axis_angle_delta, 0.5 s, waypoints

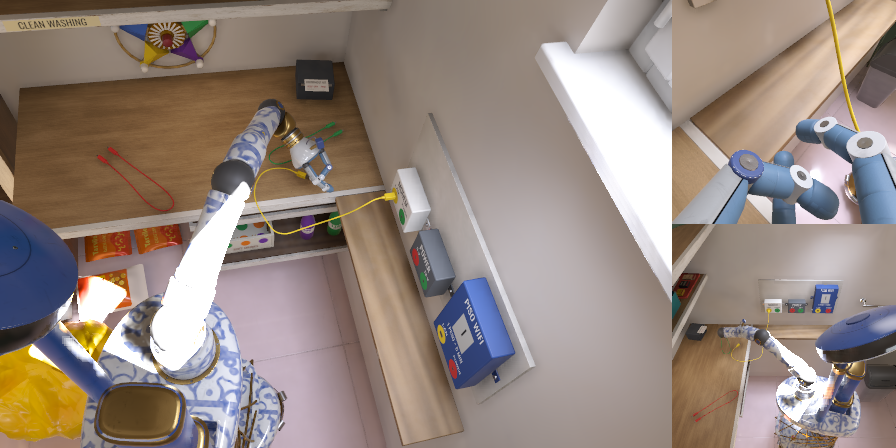R 523 -334 977, -51 -70 -50, -55 71 -43, 29, tips 0 29 102, 17 10 147, -17 10 147. Base. Camera -361 -219 2236, 51 -9 -85, 2 -99 11

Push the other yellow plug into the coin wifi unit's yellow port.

position: 7.4 8.5 -2.7; rotation: -0.18 -0.90 -0.41 31.1; gripper: 2.9; thumb: 0.0 0.0 0.0; index: 0.0 0.0 0.0; middle: 0.0 0.0 0.0
